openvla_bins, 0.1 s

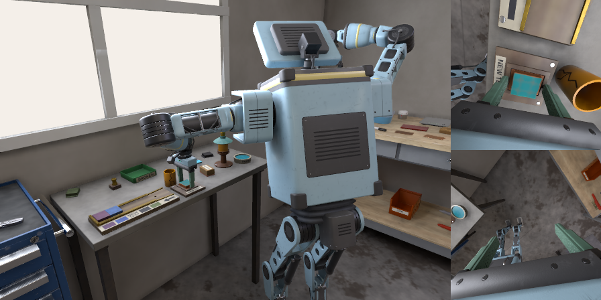R 531 -362 1470, 2 94 34, 97 -11 24, 110. L -172 141 1256, 3 94 34, -71 -22 67, 68. Base. Camera 584, -3 -94 -34

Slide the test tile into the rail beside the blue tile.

128 128 128 128 128 128 255 128 128 128 129 128 127 86 128 128 128
